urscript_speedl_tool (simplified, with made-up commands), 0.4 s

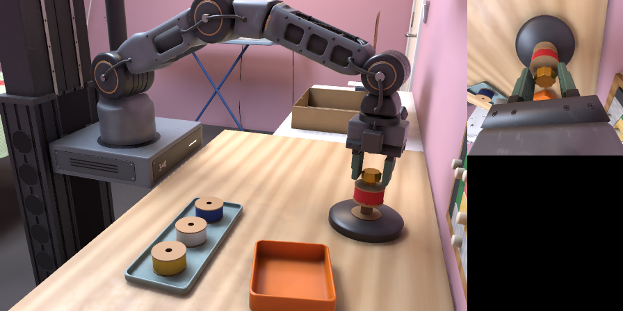R 258 319 714, 0 100 0, 87 0 -50, 43. Base. Camera 426, 0 37 93, 100 0 0

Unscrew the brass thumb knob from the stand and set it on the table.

speedl(in_tool([-0.001, 0.000, 0.002, 0.01, 0.00, 1.53]), a=5)
rq_move(138)
set_base([0.000, 0.000, 0.000])
